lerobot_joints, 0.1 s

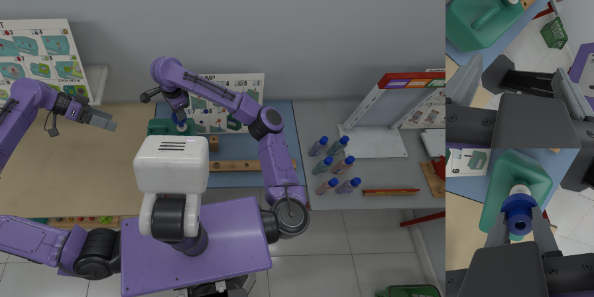R joints 90 8 115 77 -34 -150 -164, 505 13 350, 0 1 -100, -92 -40 0, 32. L joints 146 60 40 94 12 -98 -4, 469 230 410, -14 -73 -67, -75 -36 55, 94. Torso joints 799. Base. Camera -22 -57 1096, 43 -8 -90, -18 -98 0
{"right_j1.pos": 89.7, "right_j2.pos": 8.3, "right_j3.pos": 114.8, "right_j4.pos": 77.2, "right_j5.pos": -34.1, "right_j6.pos": -150.2, "right_j7.pos": -164.0, "right_grip.pos": 34, "left_j1.pos": 146.1, "left_j2.pos": 59.6, "left_j3.pos": 40.0, "left_j4.pos": 94.2, "left_j5.pos": 11.9, "left_j6.pos": -97.6, "left_j7.pos": -4.1, "left_grip.pos": 100, "t1.pos": 798.9, "forward.pos": 0.0, "left.pos": 0.0, "turn_left.pos": 0.0}

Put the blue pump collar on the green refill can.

{"right_j1.pos": 84.6, "right_j2.pos": 8.7, "right_j3.pos": 116.0, "right_j4.pos": 79.8, "right_j5.pos": -39.2, "right_j6.pos": -149.3, "right_j7.pos": -164.6, "right_grip.pos": 0, "left_j1.pos": 146.2, "left_j2.pos": 59.6, "left_j3.pos": 40.0, "left_j4.pos": 94.2, "left_j5.pos": 11.9, "left_j6.pos": -97.7, "left_j7.pos": -4.0, "left_grip.pos": 100, "t1.pos": 798.4, "forward.pos": 0.0, "left.pos": 0.0, "turn_left.pos": 0.0}
